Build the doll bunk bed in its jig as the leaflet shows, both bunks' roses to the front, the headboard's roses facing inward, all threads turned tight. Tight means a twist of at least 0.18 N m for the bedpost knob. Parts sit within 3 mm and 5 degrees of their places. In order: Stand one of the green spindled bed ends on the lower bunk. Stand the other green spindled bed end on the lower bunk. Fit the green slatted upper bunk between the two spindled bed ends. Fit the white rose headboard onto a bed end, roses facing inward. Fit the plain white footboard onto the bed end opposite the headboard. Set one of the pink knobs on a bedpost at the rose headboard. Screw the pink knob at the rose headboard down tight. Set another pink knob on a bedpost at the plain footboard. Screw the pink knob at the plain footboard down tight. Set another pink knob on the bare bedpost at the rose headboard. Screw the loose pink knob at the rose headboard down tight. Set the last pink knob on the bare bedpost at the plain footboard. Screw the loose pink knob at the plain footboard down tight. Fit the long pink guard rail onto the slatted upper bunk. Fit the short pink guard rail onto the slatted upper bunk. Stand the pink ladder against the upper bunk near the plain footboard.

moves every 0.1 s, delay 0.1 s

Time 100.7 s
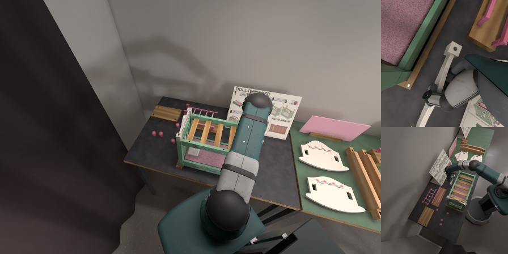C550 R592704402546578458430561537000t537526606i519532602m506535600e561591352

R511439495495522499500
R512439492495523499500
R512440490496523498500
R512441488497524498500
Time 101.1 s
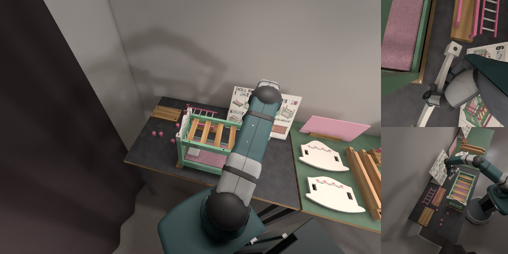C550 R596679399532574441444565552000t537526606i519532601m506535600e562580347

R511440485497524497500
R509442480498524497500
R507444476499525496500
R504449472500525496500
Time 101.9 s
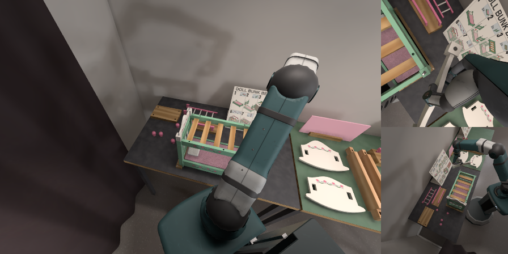C550 R599635379492573432499568573000t537526606i519531601m506535600e558549324

R476490459505529494500
R479499464505525495500
R484506473504519497500
R490511484503512498500
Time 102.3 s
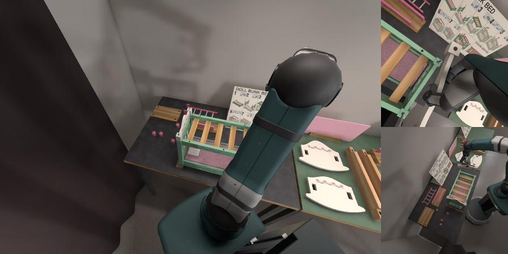C550 R589631363473579445535561572000t537526606i519531601m506535600e547536305

R495513493501506499500
R499509497
hold
R500500500500500500500
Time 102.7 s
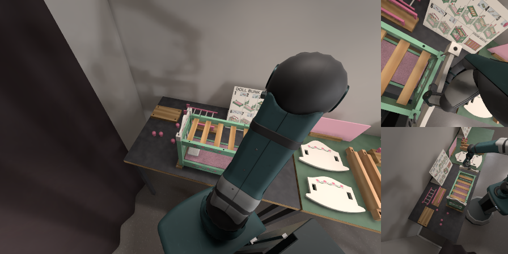C550 R586635359469581451544558568000t537526606i519531601m506535600e545534301

hold
hold
R499500501
R498501501
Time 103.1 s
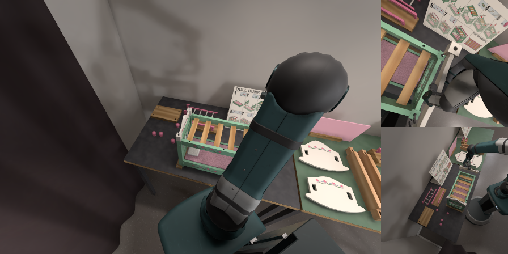C550 R586636358469581451544558568000t537526606i519531601m506535600e545534301

R497502500499501501500
R497502500
hold
hold
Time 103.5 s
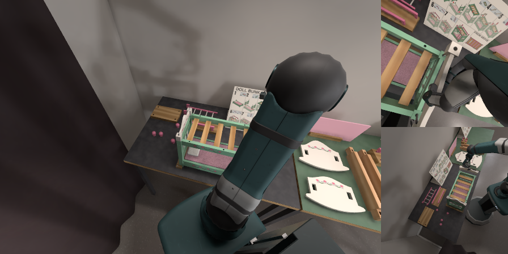C550 R585636359468581450544559568000t537526606i519531601m506535600e545534302

hold
R500500499500501500500
R500501499
R500502499
R500503500
R500503500
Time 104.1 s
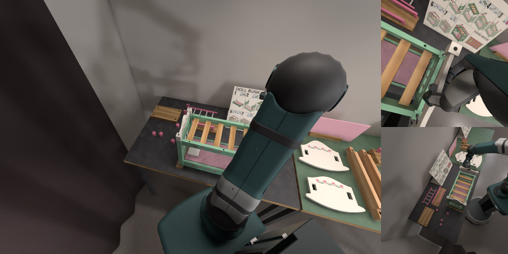C550 R585637358467581451545559567000t537526607i519531601m506535600e545534302

R500503500
R500504500
R500504500
R500503500
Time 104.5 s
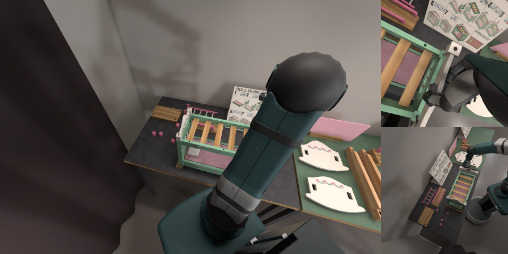C550 R585638358467581451545559567000t537526606i519531601m506535600e545534302

R500503500
hold
hold
hold
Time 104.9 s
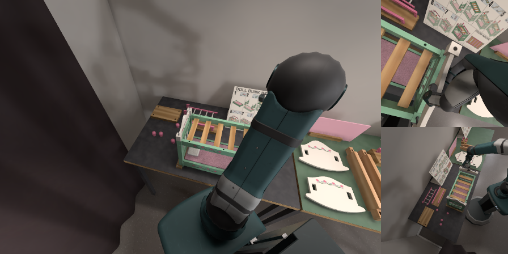C550 R585639359467581451545559567000t537526607i519531601m506535600e546534303

R501507500
R501515500
R501519500
R501517500
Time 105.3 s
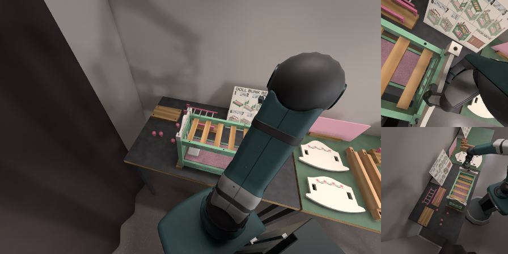C550 R585642359467580450544559567000t537526607i519531601m506535600e547535304

R501514500
R500511500
R500508500
R500505499
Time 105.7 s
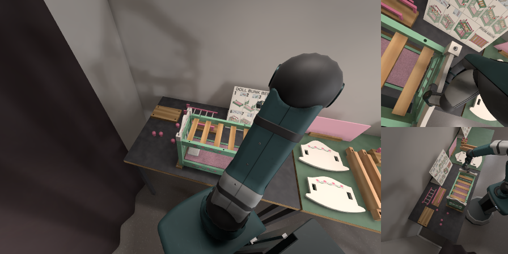C550 R585649359467580450544559567000t537526607i519531601m506535600e549537307

hold
hold
hold
Rt505502497i501505504
Ri501506506
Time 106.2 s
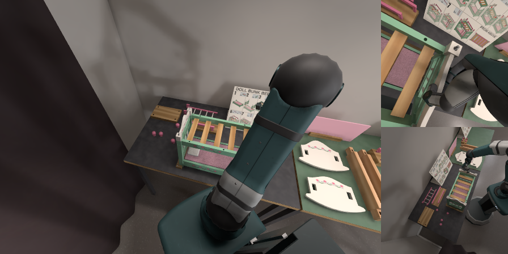C550 R585650358467580450544559567000t537526606i519531600m506535600e549537307

hold
Rt505501498i501504504
Rt505501499i500501501
Rt506501498i500497497
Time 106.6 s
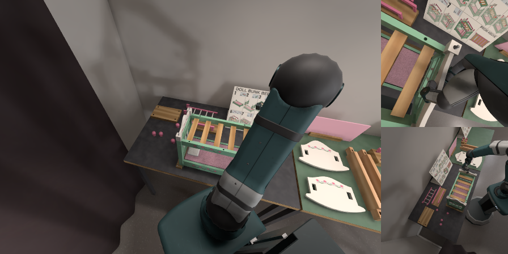C550 R585650358467580451545559567000t543528603i520537606m506535600e549537307

Rt506500498i499494493
Rt506500498i499494493
Rt505501498i498494494
Rt505501498i499498498
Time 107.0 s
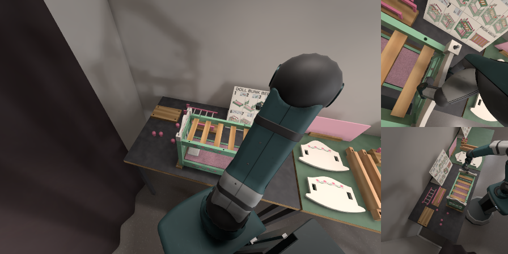C550 R585650358467581451545559567000t552528601i519531600m506535600e549537307

Rt505501497i500502502
Rt505501497i501504504
R501497500t505501497
R504483499t505501498
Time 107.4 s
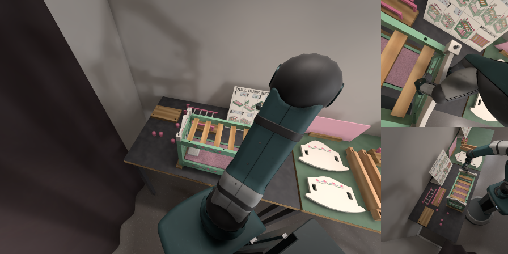C550 R585650358467581451545559567000t558529597i519532601m506535600e549537307

R506468499500501500500
R501464499i500500501
R495469501
R494482502499499500500
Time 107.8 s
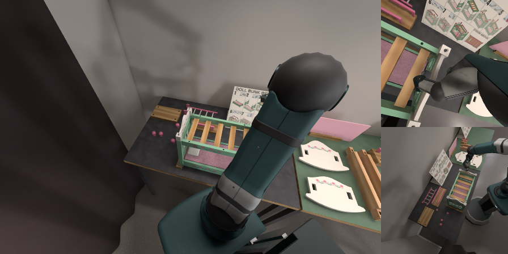C550 R586638358467581451545559567000t562530596i519533602m506535600e546535303

hold
hold
R501501500500500500500
hold
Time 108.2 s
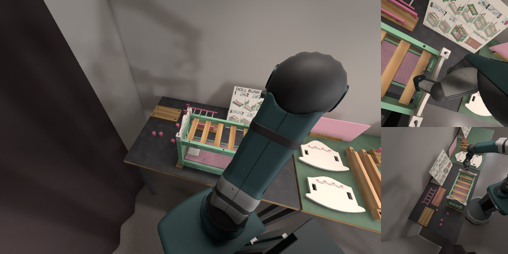C550 R585635359467581451545559567000t562530596i519533603m506535600e544534301

Rt499497505i501507509m500503504
Rt495486517i502529522m499515515
Rt475470526i504551523m499537523
Rt459465521i502555512m499554520
Rt468475510i499543499m500551509
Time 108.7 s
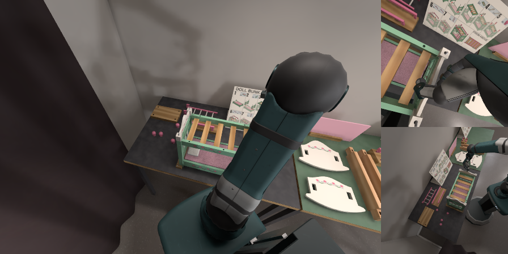C550 R585635358467581451545559567028t555515614i523563626m504553617e545534301

Rt481487500i498522495
Rt488495498i498509497m500516498
Rt492498499
hold
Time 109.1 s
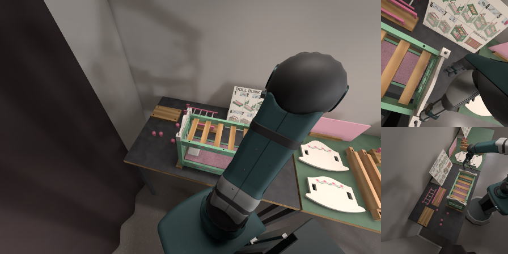C550 R585635358467581451545559567096t520489623i521602626m504603626e545534301

hold
hold
R494487505502503499500t499504501i500499500m500497500
R486475512504505497500t499517501i500490500m500487500
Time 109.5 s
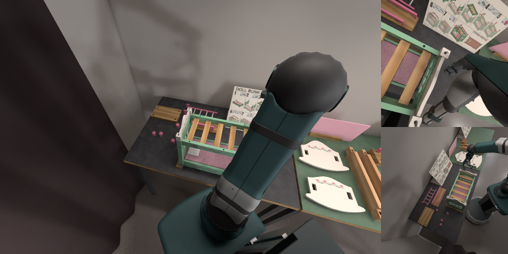C550 R585635359467581451545559567096t516488623i521602625m504606625e545534301

R472474518505503497500t500517501
R460481522505501498500t500513500i500492499m500488500
R450489527505498499500t500513500i500491499m500488500
R443495530505496499500t500513500i500489500m500488500
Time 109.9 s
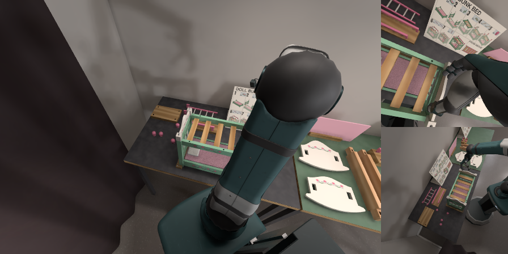C550 R573625367469585458550552569070t515506624i521591626m504591625e538531296

R438499530504495500500t500507500i500488500m500488500
R437502530503495501500t500503500i500495500m500495500
R437504532503495501500t500502500i500495500m500495500
R437505532504496501500t500499500i500499500m499500500
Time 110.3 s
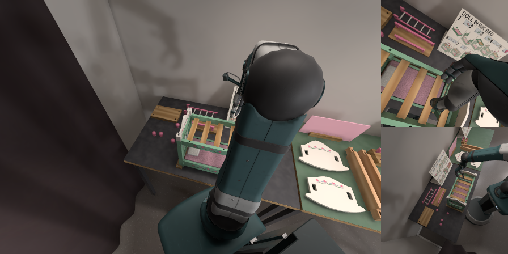C550 R551625378471587460545549575049t515516624i521579625m504579625e533531297

R437506532504497502500t501510499i500492499m500496499
R438507532504498502500t500502500i500498500m500498500
R438509533503499503500t501513498i500491499m500495499
R439511533503500503500t500497500i500502500m500500501
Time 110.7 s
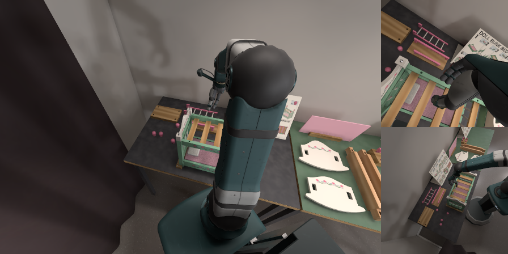C550 R524628393471589463539546580039t516521624i521574625m504576625e528533305

R439515532504499503500
R440520529505496502500
R442528522507490501500
R445537515509484500500
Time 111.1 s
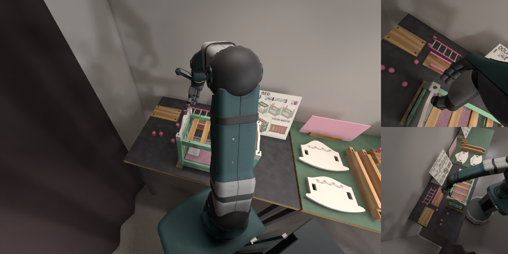C550 R500634406470589467534543584042t516519624i521575625m504576626e522538317

R449545509511479499500
R452550506511476498500
R454553506512475497500
R456555506513476497500
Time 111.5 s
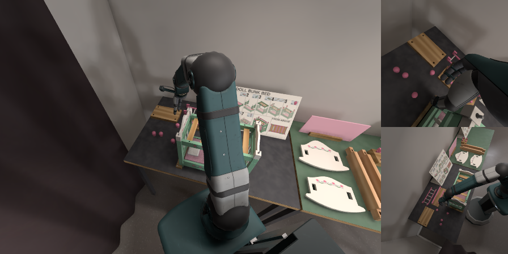C550 R480653410482594472507530595042t515518624i521575625m504576626e513545326

R459556506513478497500
R460557507513479497500
R462558508512480497500
R464558508512481497500
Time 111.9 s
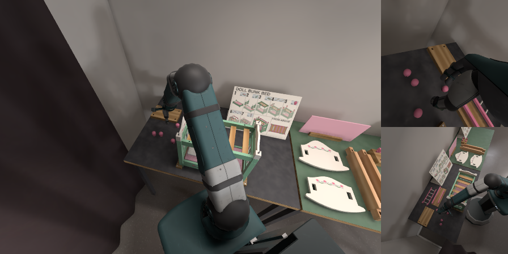C550 R463676414494599485477514596042t515518624i521575625m504576626e503556336

R468557507511483497500
R473555506510486498500
R483545504507491499500
R491533502504496500500
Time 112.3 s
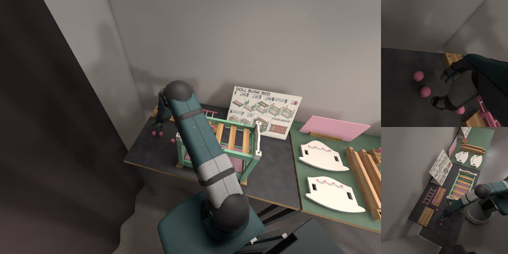C550 R451698418500600497456502590042t515518624i521575625m504576626e493574345

R497518501
R499506500501499500500
hold
hold
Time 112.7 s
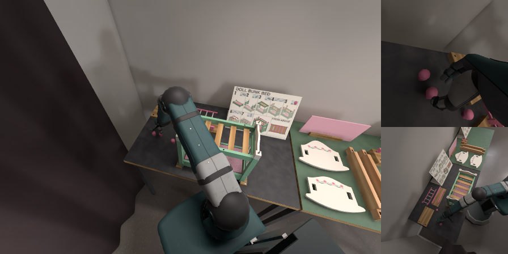C550 R450705418500600500454500589042t515518624i521575625m504576626e490581348

R500513500
R500524501
R500526501
R500519500
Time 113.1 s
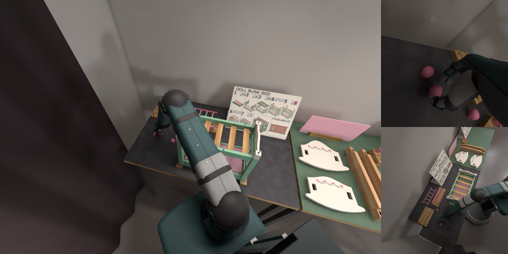C550 R450711419500600500454500589042t515518624i521575625m504576626e490585349

R501510500
hold
R500501500
hold
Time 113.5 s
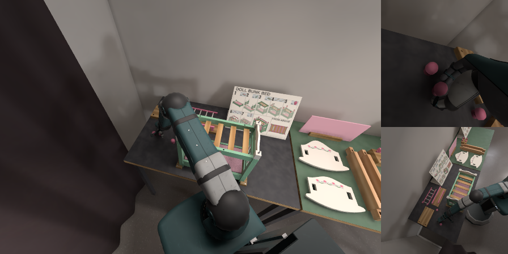C550 R450715419500600500454500589042t515518624i521575625m504576626e489589350

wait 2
Rt500504501i500496501m500494500
hold
Rt500505500i500495500m500494500
Rt500505500i500493500m500494500
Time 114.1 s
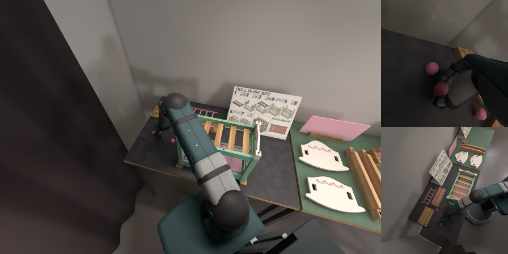C550 R450715419500600500454500589036t516521625i521572626m504571626e489589350

Rt499505500i500493500m500494500
Rt499504500i500494500m500494500
Rt500505500i500493500m500494500
Rt500501500i500498500m500494500
